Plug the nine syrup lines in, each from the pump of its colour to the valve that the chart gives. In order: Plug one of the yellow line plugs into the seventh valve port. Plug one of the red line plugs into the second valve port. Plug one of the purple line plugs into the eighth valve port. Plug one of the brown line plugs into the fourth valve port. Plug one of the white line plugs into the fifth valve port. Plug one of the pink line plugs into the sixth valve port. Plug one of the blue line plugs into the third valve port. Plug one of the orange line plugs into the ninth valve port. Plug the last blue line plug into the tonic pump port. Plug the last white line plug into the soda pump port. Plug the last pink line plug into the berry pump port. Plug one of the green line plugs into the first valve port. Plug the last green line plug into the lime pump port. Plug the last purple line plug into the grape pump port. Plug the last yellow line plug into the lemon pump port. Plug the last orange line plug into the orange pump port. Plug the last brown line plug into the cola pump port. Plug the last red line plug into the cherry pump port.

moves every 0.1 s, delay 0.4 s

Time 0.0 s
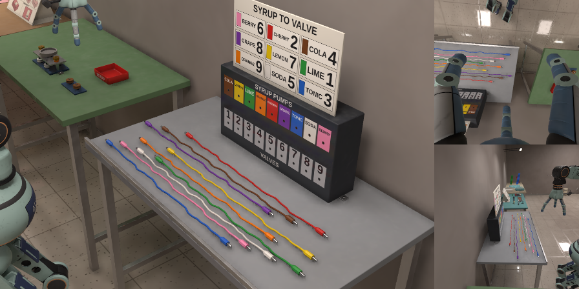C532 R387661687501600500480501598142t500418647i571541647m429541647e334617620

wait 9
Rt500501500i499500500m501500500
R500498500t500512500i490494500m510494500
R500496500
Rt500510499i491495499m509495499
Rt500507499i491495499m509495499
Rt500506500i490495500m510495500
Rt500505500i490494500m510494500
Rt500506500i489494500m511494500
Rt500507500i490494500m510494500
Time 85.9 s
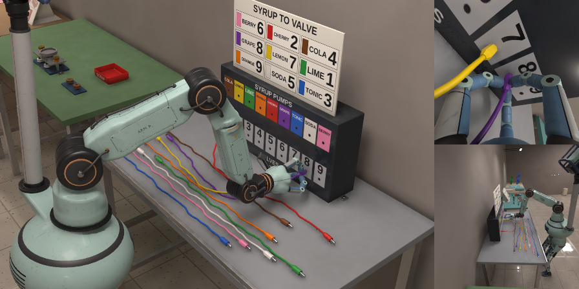C532 R565759627577520560561451438012t500486632i513508632m489507632e491664584

R502501502
R503501502
R504501503
R505501504
R506502504
R506502505
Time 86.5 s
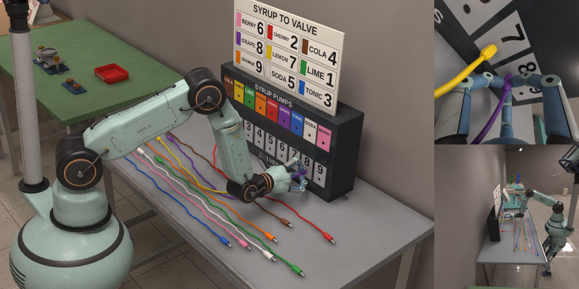C532 R566759627578520560561451438011t500487632i513508632m489507632e491664585

R507502505
R508502506
R508502506
hold
hold
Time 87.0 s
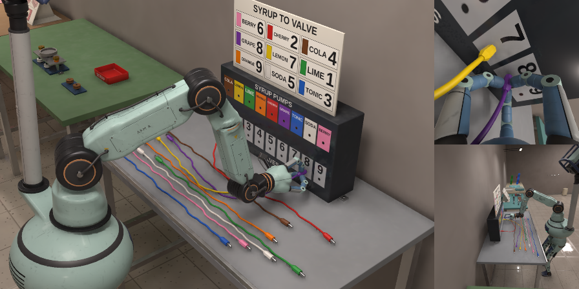C532 R566759628578520560561451438011t500487632i513507632m489506631e491664585

R502502502t500505497i492496496m507496496
R500502500t500499500i499500500m501500500
R500501500t500498500i502501500m498501500
Rt500496500i503502500m497501500
R499496499t500492501i507504500m492504500
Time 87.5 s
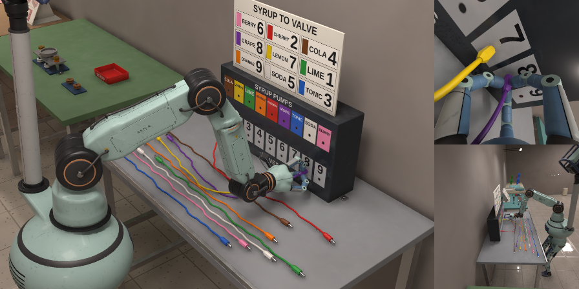C532 R567759628578520560561451438012t500487632i513508632m489507631e491664585

R496491497t500493500m491504500
R493485495t500495500i503502500m494503500
R490480492m498501501
R485477488
R479476488500498500500t500499501
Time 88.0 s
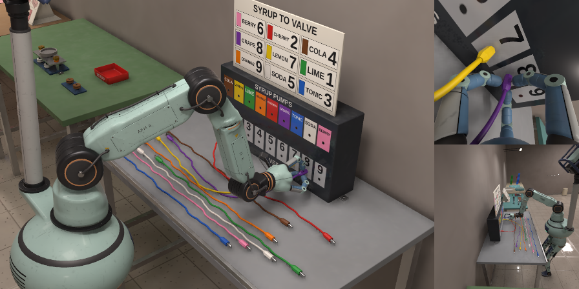C532 R566758628577521560561451438026t500479632i519511632m483510632e490662585

R473481504498493502500
R469488523496487505500
R466493533494484506500t500501500
R465496534494484506500
R465498534494484505500
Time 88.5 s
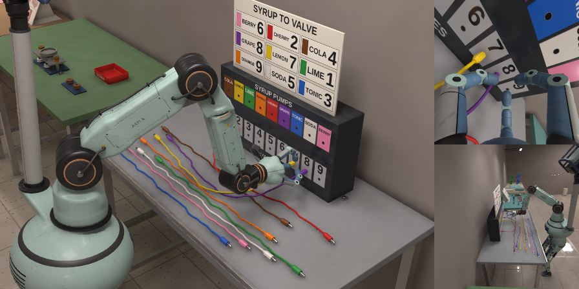C532 R556747624575522563564451441030t500477633i520512632m480511633e483650581

R465499534494484505500
R465499535493484505500
R465499535493484504500
R465500534493484504500
R465500534493484504500
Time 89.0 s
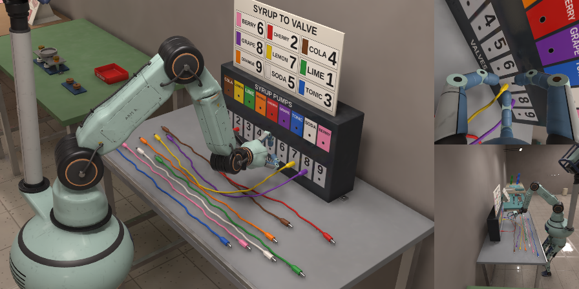C532 R536745643551536578582453468029t500477633i520512632m480511633e474640585

R465499535492483503500
R466499534492484502500
R465499534492484502500
R464499535492484502500
R464499535492484501500
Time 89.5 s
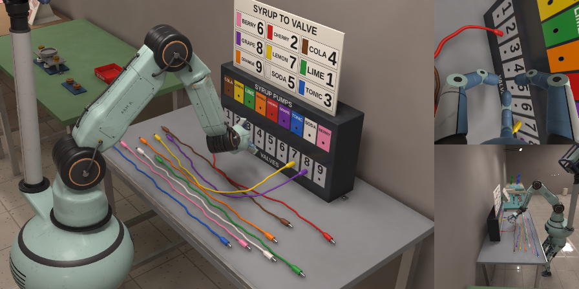C532 R516745662524550583590456500029t500477633i520512632m480511633e466635592

R465500534493484501500
R464499535493484500500
R465500535492485500500
R464502536492484499500
R465505535492484499500
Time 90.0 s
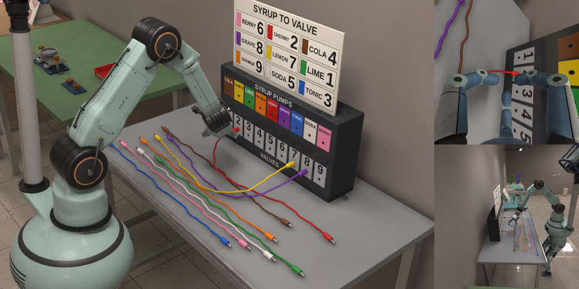C532 R496745680499563578586461533029t500477633i520512632m480511633e459634600

R464507535493484498500
R465510534493484498500
R465511534493485497500
R465511534493485497500
R465512533493484497500
